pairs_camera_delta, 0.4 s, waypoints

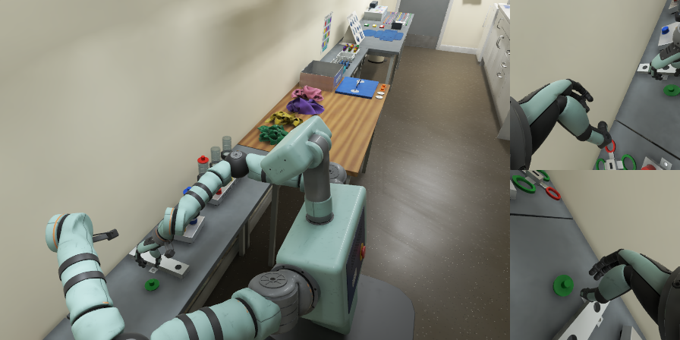R -330 296 1128, -1 83 56, -100 -6 6, 28, tips 13 19 105, 18 59 105, 4 60 106. L -427 226 887, -2 83 56, 64 43 -63, 29, tips 13 -11 91, 13 -68 92, 5 -36 62. Base. Camera 1764, 2 -83 -56

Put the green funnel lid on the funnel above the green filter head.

R: position x=-2 y=+28 z=-6 rotation rx=-0.1 ry=-1.4 rz=-0.8 grip=-1 thumb thumb_x=+0 thumb_y=+0 thumb_z=+0 index index_x=+0 index_y=+0 index_z=+0 middle middle_x=+0 middle_y=+0 middle_z=+0 | L: position x=+0 y=+0 z=+0 rotation rx=-0.2 ry=+0.1 rz=-0.2 grip=-1 thumb thumb_x=+0 thumb_y=+0 thumb_z=+0 index index_x=+0 index_y=-1 index_z=+0 middle middle_x=+0 middle_y=+0 middle_z=+0 | base forward=+0 left=+0 turn_left=+0.0
